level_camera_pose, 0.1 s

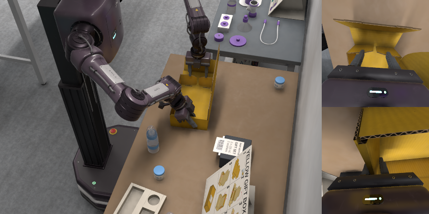R 69 1421 1175, 50 86 -8, 21 -2 98, 22. L 99 1373 1433, 1 100 -1, 98 -1 -20, 65. Base. Camera 1456, -4 74 67, 100 6 0
R517855544550586492521498598022 L525843608501600499598499480065 B500500500

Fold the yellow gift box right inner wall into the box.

R517856543549587489521500598000 L524846609500600500598500480066
